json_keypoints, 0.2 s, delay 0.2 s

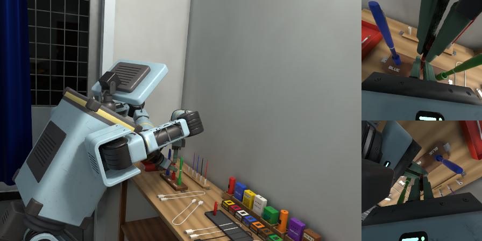R 527 34 128, 1 0 -100, 55 83 1, 9. L 528 35 76, 83 4 -56, 4 -100 -1, 9. Base. Camera -399 -1254 678, 58 79 -21, 82 -57 9
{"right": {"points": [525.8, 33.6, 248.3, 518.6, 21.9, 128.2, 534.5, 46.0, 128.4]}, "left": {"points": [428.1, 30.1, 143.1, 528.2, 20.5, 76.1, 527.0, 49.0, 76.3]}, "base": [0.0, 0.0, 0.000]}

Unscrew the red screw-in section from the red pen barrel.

{"right": {"points": [525.8, 33.7, 248.3, 529.2, 24.9, 128.3, 523.6, 44.1, 128.4]}, "left": {"points": [428.2, 30.2, 143.0, 527.7, 25.5, 75.3, 526.9, 45.5, 75.6]}, "base": [0.0, 0.1, 0.000]}
